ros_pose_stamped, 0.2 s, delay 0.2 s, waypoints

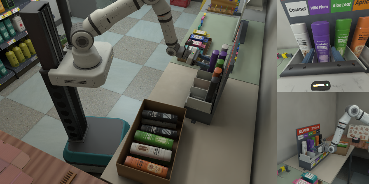R 752 80 193, 93 -32 -17, -33 -95 0, 60. Base. Camera 456 -936 937, -8 70 -71, 99 11 -1
pose: {position: {x: 0.7515, y: 0.0796, z: 0.1926}, orientation: {x: 0.755, y: -0.126, z: 0.634, w: 0.107}}
gripper: {position: 0.0604}
base: {forward: 0.0000, left: 0.0000, turn_left: 0.000}

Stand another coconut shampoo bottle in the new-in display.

pose: {position: {x: 0.6989, y: 0.0467, z: 0.2028}, orientation: {x: 0.799, y: -0.129, z: 0.577, w: 0.107}}
base: {forward: 0.0011, left: 0.0000, turn_left: 0.000}
